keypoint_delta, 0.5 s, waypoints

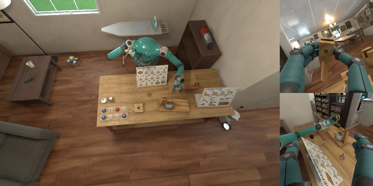R 43 1030 896, 85 29 -43, -44 -1 -90, 126, tips 0 -75 146, 12 74 147, -12 74 147. L 436 1169 562, -21 -29 -94, -89 46 6, 19, tips 0 18 145, 12 -16 146, -12 -20 147. Base. Camera 2351, 1 91 42, 100 -1 0

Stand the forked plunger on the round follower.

R500500500 L438457467566542481545576487t500480491i500517494m500523490 B500500500
